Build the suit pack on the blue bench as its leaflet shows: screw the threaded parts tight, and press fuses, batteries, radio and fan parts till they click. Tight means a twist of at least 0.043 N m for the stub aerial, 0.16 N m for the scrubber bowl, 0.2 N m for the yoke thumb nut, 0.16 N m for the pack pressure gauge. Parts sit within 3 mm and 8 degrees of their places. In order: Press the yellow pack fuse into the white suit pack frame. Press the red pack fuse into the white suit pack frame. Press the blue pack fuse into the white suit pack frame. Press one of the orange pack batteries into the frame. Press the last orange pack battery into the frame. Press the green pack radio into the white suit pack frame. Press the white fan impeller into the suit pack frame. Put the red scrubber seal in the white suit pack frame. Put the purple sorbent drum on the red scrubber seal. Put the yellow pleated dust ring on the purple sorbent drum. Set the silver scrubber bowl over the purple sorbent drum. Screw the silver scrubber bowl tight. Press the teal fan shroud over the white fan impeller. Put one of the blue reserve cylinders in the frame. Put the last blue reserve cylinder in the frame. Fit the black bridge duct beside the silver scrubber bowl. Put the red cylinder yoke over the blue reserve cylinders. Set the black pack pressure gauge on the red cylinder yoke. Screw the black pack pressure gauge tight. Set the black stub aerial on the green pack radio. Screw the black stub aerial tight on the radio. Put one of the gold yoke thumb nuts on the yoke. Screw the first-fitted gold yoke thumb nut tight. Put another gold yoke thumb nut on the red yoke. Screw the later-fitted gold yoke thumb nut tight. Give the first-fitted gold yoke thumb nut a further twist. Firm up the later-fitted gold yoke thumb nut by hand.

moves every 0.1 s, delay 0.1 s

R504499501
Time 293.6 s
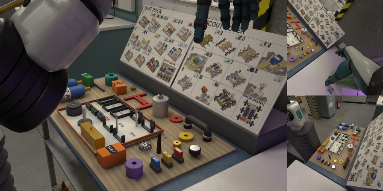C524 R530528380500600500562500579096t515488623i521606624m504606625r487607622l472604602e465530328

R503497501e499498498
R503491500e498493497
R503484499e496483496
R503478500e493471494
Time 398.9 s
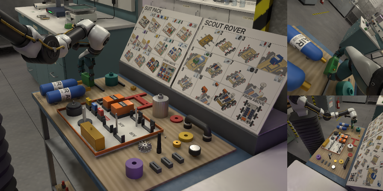C524 R436622577500600500437500578064t515507625i523586626m506586625r490541561l479540555e416568490

R515486485500520500500r500501497l500500498
R523493478499530500500
R525495476500533500500r500501498l500501498
R526494477500533500500
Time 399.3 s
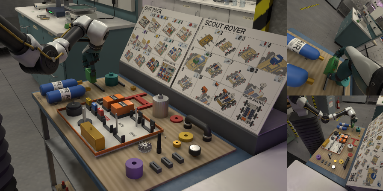C524 R442616571500600500459500591064t515507625i523586626m506586625r490541558l479540553e416576481

R525495478500532500500
R525495478500533500500r500501499l500501499
R525495477500533500500
R525494477500533500500
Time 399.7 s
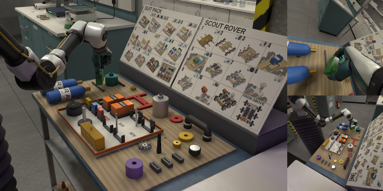C524 R453615562499600500506500600064t515507625i523586626m506586625r490542557l478541551e417583470

R525494477500533500500
R519495483500525500500
R508497491499513500500
hold
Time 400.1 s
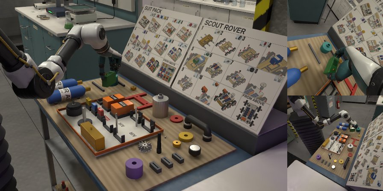C524 R464613553499600501551500586064t515507625i523586626m506586625r490542556l478542551e417587463

R498498500
R499498500500499499500
hold
hold
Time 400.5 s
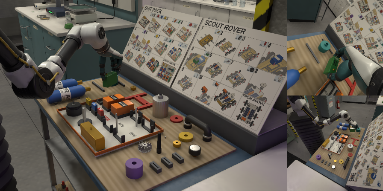C524 R464613553499600500551500586064t515507625i523586626m506586625r490542556l478542551e416587464

B497499503
B487496510
B474491521
B463487530
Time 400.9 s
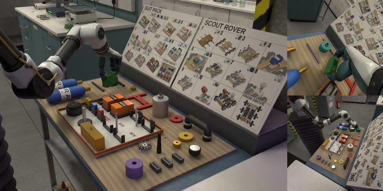C524 R463614553500600500550500587064t515507625i523586626m506586625r490542556l478542551e416587462

B456484536
B453483537
B455484536
B464487529
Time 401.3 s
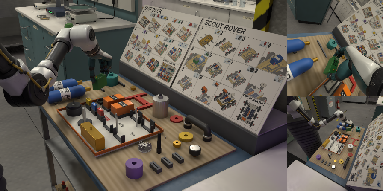C524 R453613543500600501541500591064t515507625i523586626m506586625r490542556l478542551e416587449

B476491520
B488496510
hold
hold
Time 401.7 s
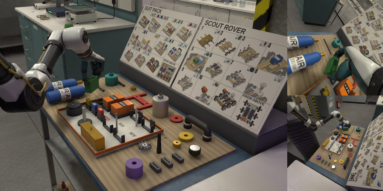C524 R447613538499600500536500593064t515507625i523586626m506586625r490542556l478542551e415586443

hold
hold
hold
hold
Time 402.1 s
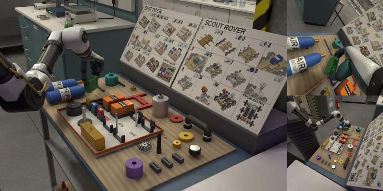C524 R447613539500600500535500593064t515507625i523586626m506586625r490542556l478542551e415587442

hold
hold
hold
R509498493500512496500
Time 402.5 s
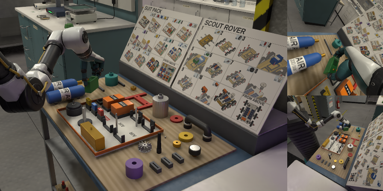C524 R447613539500600500535500593064t515507625i523586626m506586625r490542556l478542551e415587442

R520498488499525493500
R523498485498530492500
R523498486498530491500t501537493r499501499
R521503487497528491500
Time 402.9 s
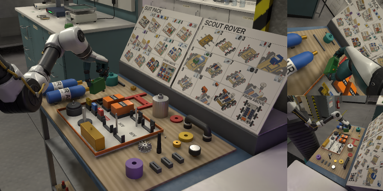C524 R454613535507600498560498580064t515507625i523586626m506586625r490542556l478542551e413587442

R518507490497525492500
R510506494498515495500
R503504497499506498500
hold
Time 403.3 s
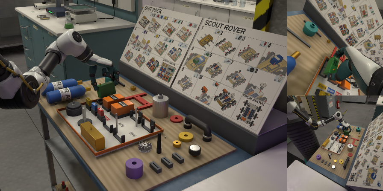C524 R462617530515598490583493555064t515507625i523586626m506586625r489543556l478542551e411586445

hold
hold
R498501499
R498504499501500500500
R498504499
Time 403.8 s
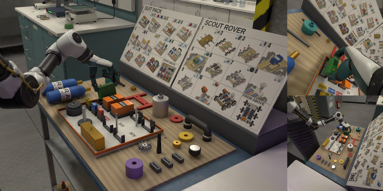C524 R462618531515598490583493555064t515507625i523586626m506586625r489543556l478542551e410586445

R498502499
R496500500
R494499500
R495499500501500500500
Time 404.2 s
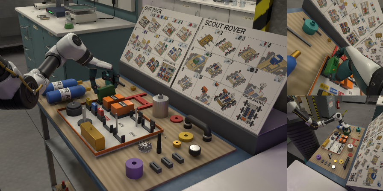C524 R461619531515598491584492554064t515507625i523586626m506586625r489543556l478542551e409586445

R498500498502500502500
R501501496504500505500
R503503495505500508500
R505503495506500510500
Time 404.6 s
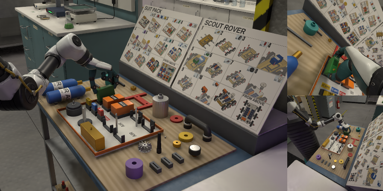C524 R461620531512599494584493554064t514507625i523586626m506586625r489543556l478542551e410587444

R505502495506500509500
R503500496504500506500
hold
hold
